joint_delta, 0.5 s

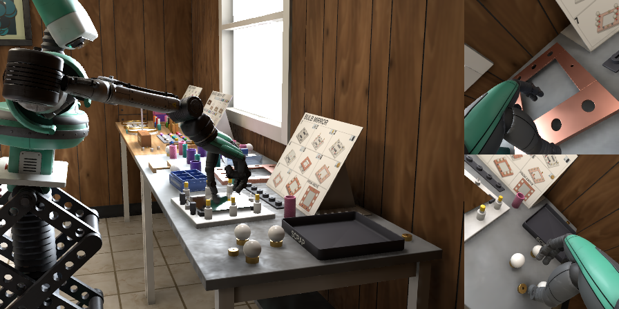R joints 44 102 -47 125 78 -41 25, 443 -362 916, 0 0 -100, 99 17 0, 43, tips 15 18 124, 24 76 126, 6 76 125, -10 40 66, -21 39 60. L joints 86 60 -94 76 74 -36 22, 643 370 825, 5 -1 -100, -100 7 -5, 89, tips 15 5 124, 24 -99 126, 6 -99 125, -10 -41 66, -21 -39 60. Torso joints 226. Base. Camera 125 -1491 1222, 28 94 -19, 96 -28 -1

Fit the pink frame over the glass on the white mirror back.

R500500500500500500500499t500500500i500500500m500500500r500500499l500500500 L463484497474483543508489t500493500i500504499m500505500r500500500l500500500 B500500500
